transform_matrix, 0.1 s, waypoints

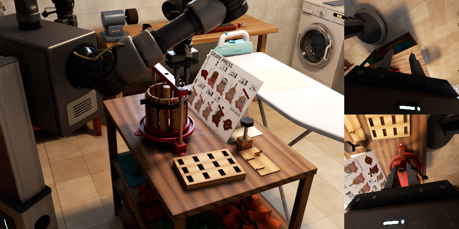R 452 -267 1115, 0 -1 -100, -86 52 0, 25. L 451 311 1147, 0 0 -100, 96 29 0, 44. Base. Camera -596 -897 1681, 73 47 -50, 54 -84 1
right matrix: -0.517 -0.856 0.001 0.452 -0.856 0.517 -0.005 -0.267 0.004 -0.004 -1.000 1.115; gripper: 0.025
left matrix: -0.291 0.957 0.001 0.451 0.957 0.291 0.001 0.311 0.001 0.001 -1.000 1.147; gripper: 0.044
base: 0.000 0.000 0.000

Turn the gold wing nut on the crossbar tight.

right matrix: -0.517 -0.856 0.001 0.450 -0.856 0.517 -0.008 -0.266 0.006 -0.005 -1.000 1.133; gripper: 0.022
left matrix: -0.281 0.960 0.000 0.451 0.960 0.281 -0.004 0.311 -0.004 -0.002 -1.000 1.147
